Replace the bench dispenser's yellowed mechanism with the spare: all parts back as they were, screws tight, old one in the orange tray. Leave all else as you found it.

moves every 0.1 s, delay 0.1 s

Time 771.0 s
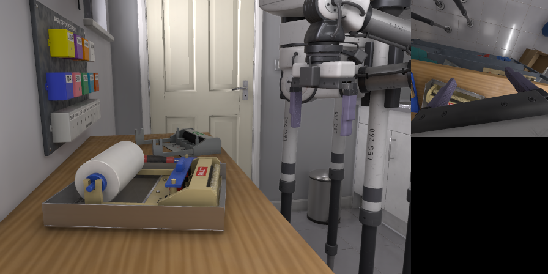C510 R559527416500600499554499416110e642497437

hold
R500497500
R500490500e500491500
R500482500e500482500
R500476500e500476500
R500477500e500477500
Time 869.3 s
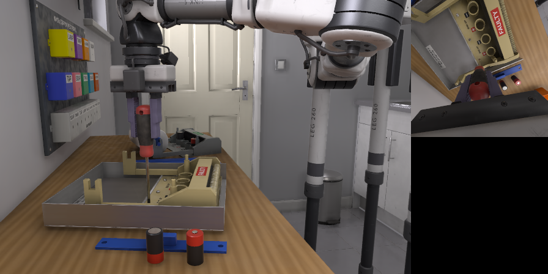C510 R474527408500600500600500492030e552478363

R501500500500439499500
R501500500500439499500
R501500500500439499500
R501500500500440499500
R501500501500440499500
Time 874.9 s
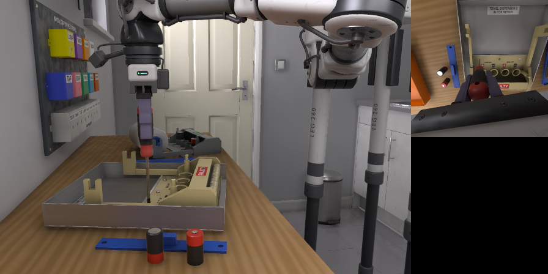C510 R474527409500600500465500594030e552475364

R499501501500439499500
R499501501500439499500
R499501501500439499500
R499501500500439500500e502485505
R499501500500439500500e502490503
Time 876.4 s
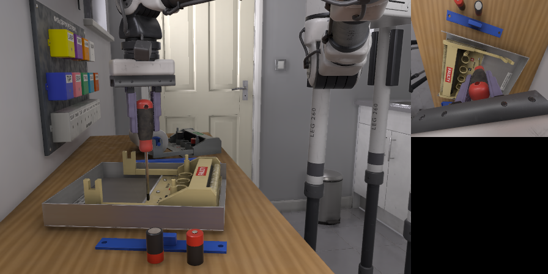C510 R474524409499600500403500474030e553466366

R501500502500560500500
R501500504500561500500
R502500506500562501500
R502500507500562501500e494520497
R501501507500561500500
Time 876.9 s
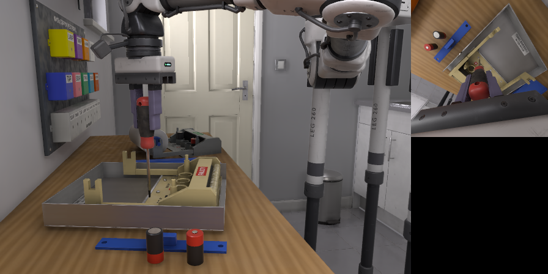C510 R474524411499600500431500572030e551475364

R501501508500561500500
R501501509500562500500
R501501509500562500500
R501501510500561500500e495499502
R500500510501561500500e496496502
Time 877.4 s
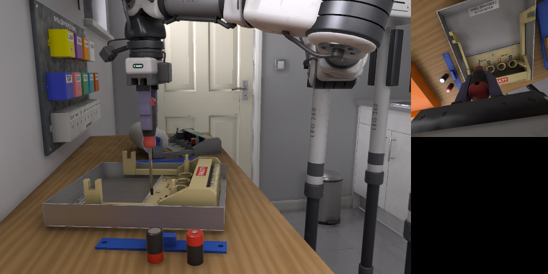C510 R475524416500600500531500595030e547480364

R501500511501562500500
R501501511501562500500e493507501
R500502511500561501500e494497503
R500501511500561501500e494498503
R500500511500561500500
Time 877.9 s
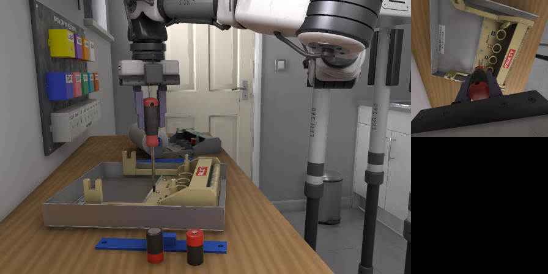C510 R475525421500600500598500518030e544480366

R500500511501562500500e492502503
R499501511501562500500e494495503
R500501510500561500500
R501501509500561501500
R501501508500562501500e496500502
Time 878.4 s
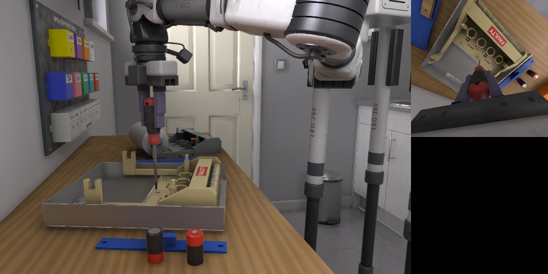C510 R475525427500600500562500422030e540482367

R500501507500562500500e497495502
R500499506500561500500e495501502
R501499505500561500500e494511501
R501500504500558500500
R501501502500538500500
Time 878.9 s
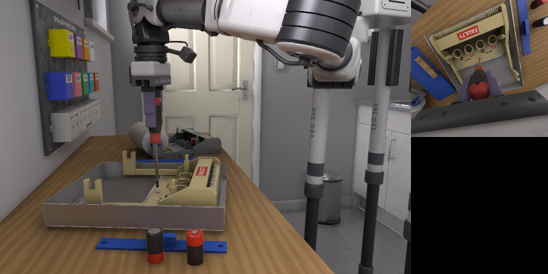C510 R475525429500600500461500408030e538484368

R500500501
hold
R500499499500500500500
hold
R500500500
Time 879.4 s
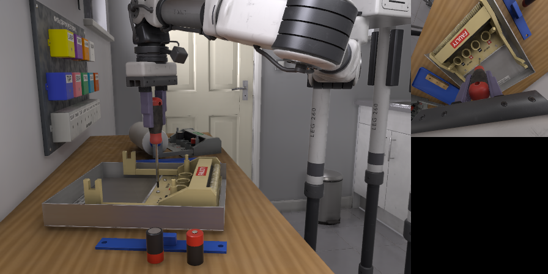C510 R475525430500600500449500414030e538485368

hold
hold
hold
R500500501
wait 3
R500502499
R500504498
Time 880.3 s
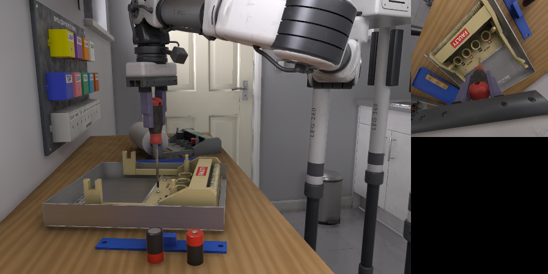C510 R475526430500600500449500414030e537485368

R500506499
R500506500500497500500
R500504500500476500500
R500502499500454500500
R500502499500441500500
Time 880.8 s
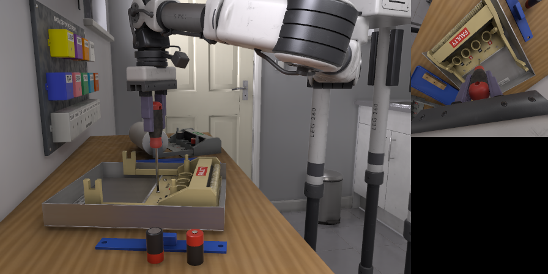C510 R475528429500600500469500405030e538484367

R500502499500438499500
R500501499500437499500
R500501498500438499500
R500501499500438499500
R501501499499438499500
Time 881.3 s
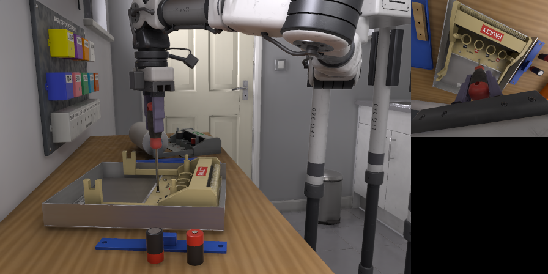C510 R475528429500600500569500427030e541477368

R501501499499438499500
R501501499499438500500
R501501499499438499500
R501501499499438499500
R501501500499438499500
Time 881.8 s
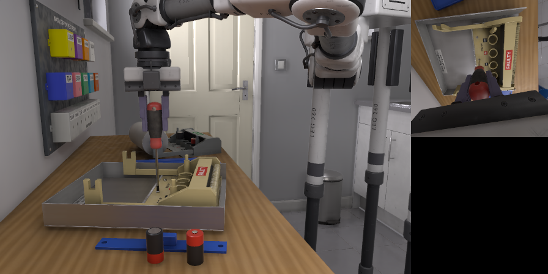C510 R475528429500600501596500527030e543468369

R501501500499438499500e501495501
R501501500499438499500e500499500
R501501500499438499500e499503499
R501501500499438499500e499501500
R501501501499438499500
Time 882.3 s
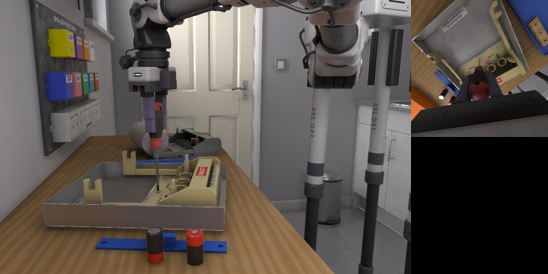C510 R476528429500600501520499598030e544466369

R500501501499438499500e498500501
R500502501499438499500
R500502500499438499500e497504500
R500502500500438499500e498502500
R499502500500438499500e498503500
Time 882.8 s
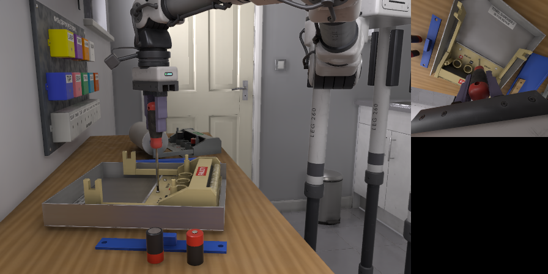C510 R476528429499600500423499563030e544466370

R499502500499438499500e498502500
R499502500499438499500
R499502499499442499500
R500502499500462499500
R500502499500484499500
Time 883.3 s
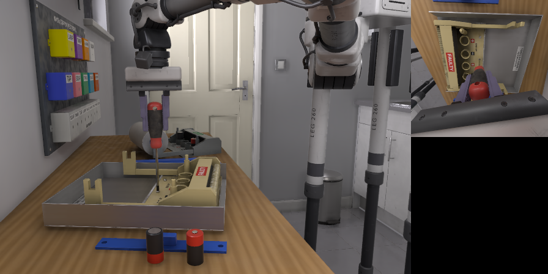C510 R475528429500600501406500465030e544462371

hold
hold
R500496500499515500500
R501491500499530500500e497509497
R501491500500545500500
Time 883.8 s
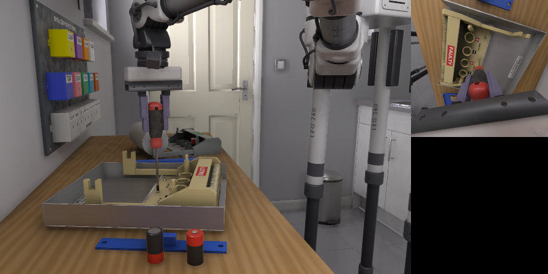C510 R475527429500600500404500471030e544463371

R501496500500554500500
R501500500500559500500
R500500500500560501500
R500500500501560501500
R501500499500560501500e497520496
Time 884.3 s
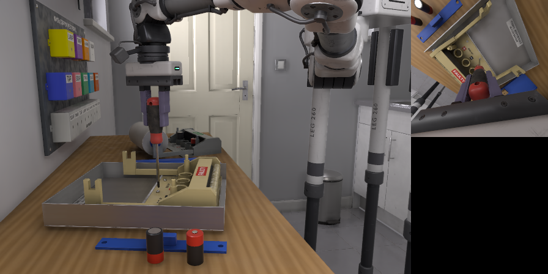C510 R476525429500600500422500562030e542472368

R501501499500560500500
R500501499500560500500
R499500500500560500500
R500500500500559500500
R500500499501559500500e498511499
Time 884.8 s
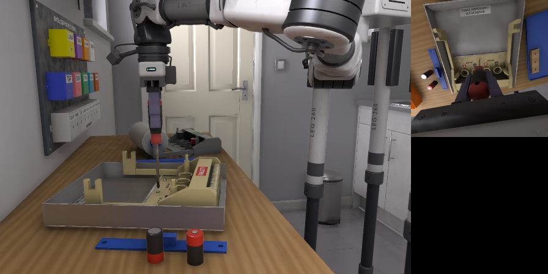C510 R476525429500600500515500599030e540480367

R499500499501560500500e501501499
R499500499501560501500
R499501500500560501500e499503500
R499501500500560500500e500495501
R499500500500560500500
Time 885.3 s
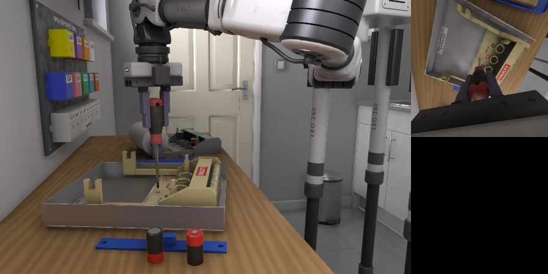C510 R475526429500600500593500536030e540481367

R499499500500560500500
R499500501500560501500e500499500
R499501501500560500500e500494501
R499500501500560500500
R499500501501560500500e497509500
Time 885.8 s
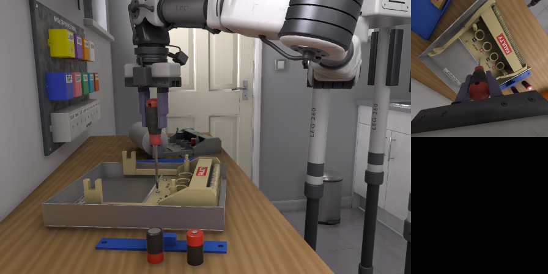C510 R475526429500600500578500437030e539482367

R499500501501556500500e501495500
R500500501500537500500
R501500501
R501500500500503500500
R500500500
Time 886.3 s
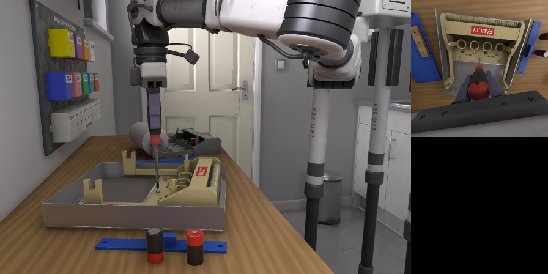C510 R475526429500600500524500403030e539481368

hold
R500501500
R500504500
R500506500500498500500
R500505500500489500500
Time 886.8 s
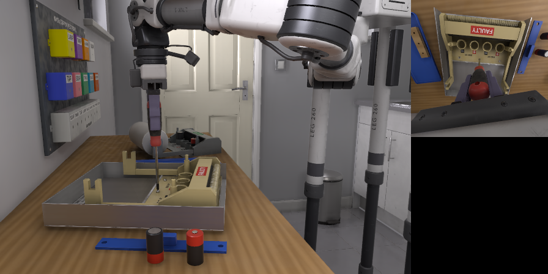C510 R475527429500600500525500403030e539481367

R500502500500476500500
R500501499500459500500
R500501499500446500500
R501501499500439500500
R501501499500438500500
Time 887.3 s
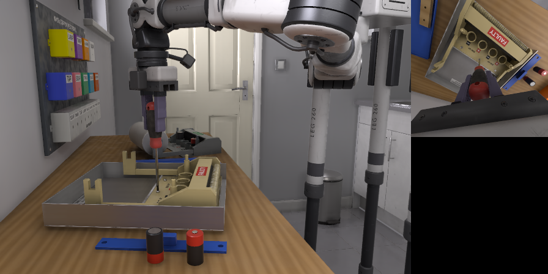C510 R475528429500600500583500445030e541476368

R501501499500438499500
R501501500500439499500
R501501500499439499500
R501501500499438499500
R501501500500438499500e502491502
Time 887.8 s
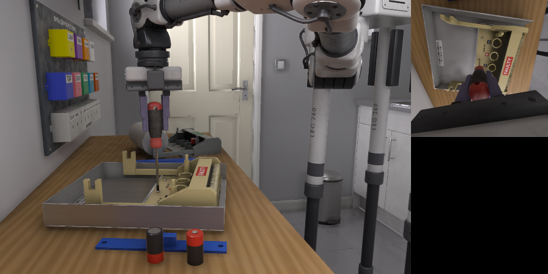C510 R475528429500600500588500547030e543467370

R501501500500438499500e501497501
R501501501500438499500e500500500
R501501501499438499500e499503499
R501501501499438499500
R500501501500438499500e499501500
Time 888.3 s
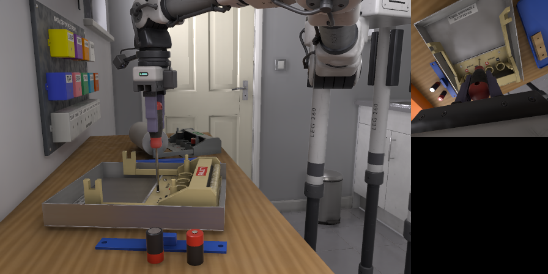C510 R476528429500600500499500600030e543465370

R500501501500438499500e500499500
R500501501500439499500e498503500
R500501501500439499500e499501500
R500501501500438499500e499499501
R499501500500438499500e498502500
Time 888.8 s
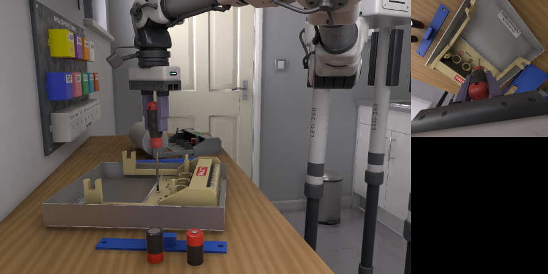C510 R475528430500600500411500546030e543465370

R499501500500438499500
R499501500500438499500e501489504
R500501500500442499500
R500501500500463499500
R500501500500485499500
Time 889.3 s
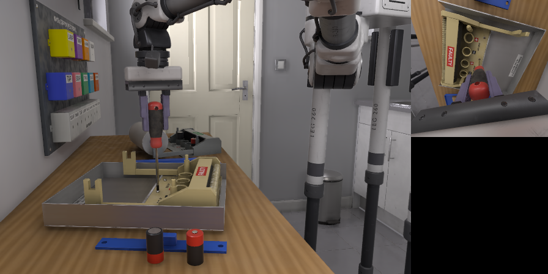C510 R475527429499600500412500453030e544460372

hold
hold
R500496500500514500500
R501491500500530500500
R501491500500545500500
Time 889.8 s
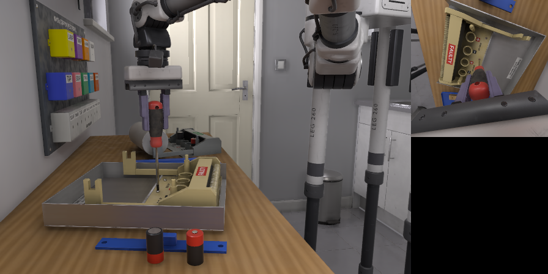C510 R475526430500600500405500468030e544461371

R501496500500554500500e495520494
R500500500500559500500e495525492
R501501500500560500500
R501500500500560501500
R501500500500560501500
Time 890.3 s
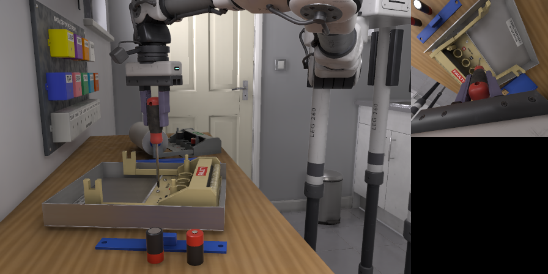C510 R476525429500600500422500563030e542471369

R500500499501560501500
R500500499500560500500
R500500499500560500500
R500500500500560500500
R499501499500560500500
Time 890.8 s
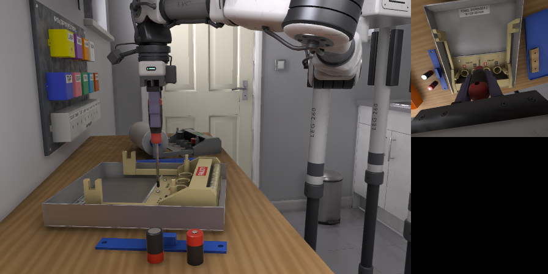C510 R476525429500600500516500599030e540479367

R499501499500559500500e498505500
R499500499501559500500e500501500
R499500499501560500500
R499500500501560501500e500502500
R499500500500560501500e501496500
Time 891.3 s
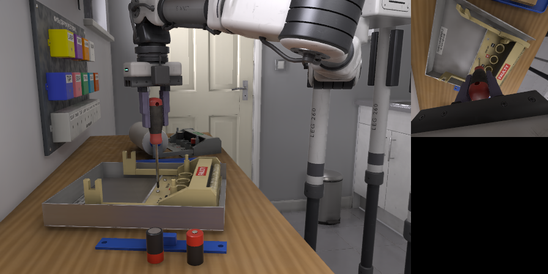C510 R475526429500600500594500535030e539482367

R499500500500560500500
R499500501500560500500
R499501501500560500500e500498500
R499501501500560501500e501492501
R500500501500560500500
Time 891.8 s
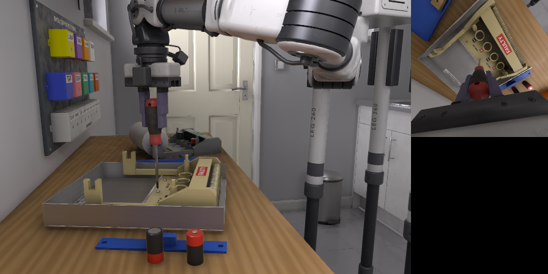C510 R475526429500600500577500436030e539481367

R500500501500556500500e498505500
R499500500500537500500e500499500
hold
R500499500500503500500
hold
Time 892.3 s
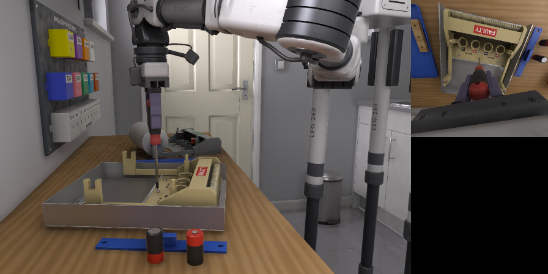C510 R475526429500600500533500406030e539482368

hold
R500501501
R501502501
R501504501
R500505500500498500500
R500504500500488500500
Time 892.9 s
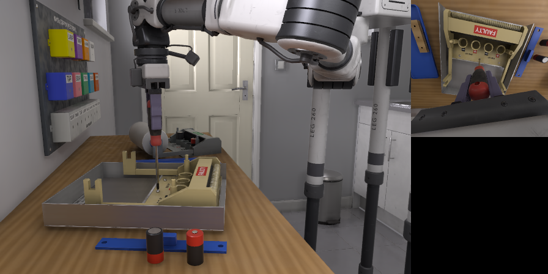C510 R475527429500600500533500406030e539482367

R500502500501476500500
R501501500501460500500
R501501499500448500500
R501501499500441499500
R501501499500439499500
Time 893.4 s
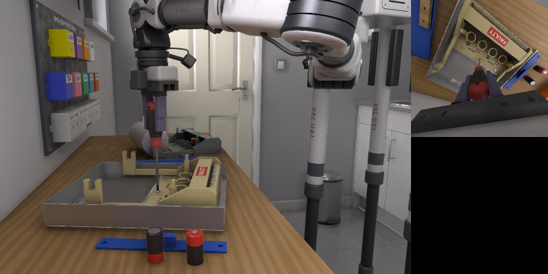C510 R475528429500600500582500442030e541477368

R501501500500439499500
R501501500500439499500
R501501500500440499500
R502501500500440499500
R502501500500439499500
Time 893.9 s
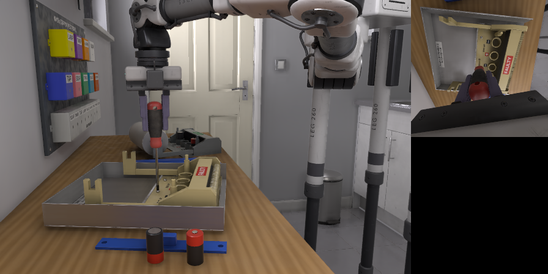C510 R475527429500600500590500544030e543468369

R501501500500439499500e501493502
R501501501500440499500e499501500
R501501501500440499500
R501501501500439499500e499501500
R500501501500439499500e498500501
